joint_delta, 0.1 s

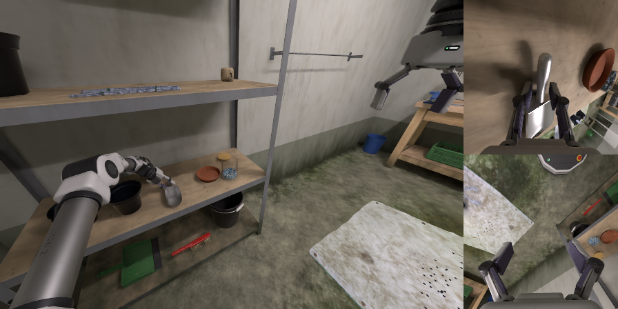R joints 150 0 37 0 -113 0, 563 -247 532, 0 0 -100, 0 100 0, 96. L joints 109 37 49 -154 50 -7, 699 539 26, 41 -33 -85, 59 -61 53, 32. Torso joints 411. Camera 142 25 617, 84 23 -50, 26 -97 0

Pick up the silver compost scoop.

R498500497500498500500 L494498493505502499500
